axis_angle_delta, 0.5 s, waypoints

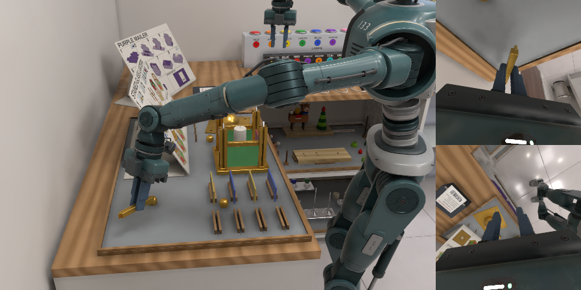R 382 -326 285, 0 0 -100, -100 1 0, 32. L 599 481 88, 17 30 -94, -88 48 0, 11. Base. Camera 206 1215 665, 23 -86 -46, -97 -25 -1

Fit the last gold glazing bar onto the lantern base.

right position: 0.0 0.0 0.0
left position: -4.6 -8.8 4.5; rotation: 0.00 0.01 -1.00 28.4; gripper: 0.0
base: 0.0 0.0 0.0
